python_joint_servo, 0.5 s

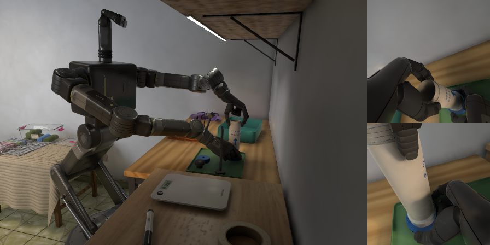R joints 69 -5 -86 55 -157 38 -66, 621 198 20, 15 68 -71, 98 -22 0, 44, tips 16 7 125, 16 87 126, 6 45 63, -10 43 56, -22 42 51. L joints 88 30 -76 82 45 -97 82, 624 206 169, -1 0 -100, -79 -61 1, 41, tips 16 -19 124, 24 -74 125, 7 -75 125, -9 -40 61, -21 -40 55. Torso joints 249. Base. Camera 1054 -819 437, -55 80 -24, 82 57 1
right.servo_j([1.211, -0.085, -1.509, 0.966, -2.748, 0.662, -1.148])
right.gripper.move(0.044)
right.move_thumb(0.016, 0.007, 0.125)
right.move_index(0.016, 0.087, 0.126)
right.move_middle(0.006, 0.045, 0.063)
right.move_ring(-0.010, 0.043, 0.056)
right.move_little(-0.022, 0.042, 0.051)
left.servo_j([1.533, 0.525, -1.319, 1.427, 0.793, -1.691, 1.431])
left.gripper.move(0.041)
left.move_thumb(0.016, -0.019, 0.124)
left.move_index(0.024, -0.074, 0.125)
left.move_middle(0.007, -0.075, 0.125)
left.move_ring(-0.009, -0.040, 0.061)
left.move_little(-0.021, -0.040, 0.055)
torso.move(0.249)
base.move(0.000, 0.000, 0.000)

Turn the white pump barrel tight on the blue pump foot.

right.servo_j([1.228, -0.082, -1.537, 0.968, -2.736, 0.657, -1.127])
right.gripper.move(0.029)
right.move_thumb(0.017, 0.037, 0.121)
right.move_index(0.017, 0.057, 0.122)
right.move_ring(-0.010, 0.044, 0.055)
left.servo_j([1.500, 0.673, -1.275, 1.526, 0.920, -1.373, 0.923])
left.gripper.move(0.026)
left.move_thumb(0.017, -0.049, 0.115)
left.move_index(0.022, -0.059, 0.122)
left.move_middle(0.006, -0.059, 0.120)
left.move_ring(-0.010, -0.041, 0.058)
left.move_little(-0.021, -0.040, 0.052)
torso.move(0.247)
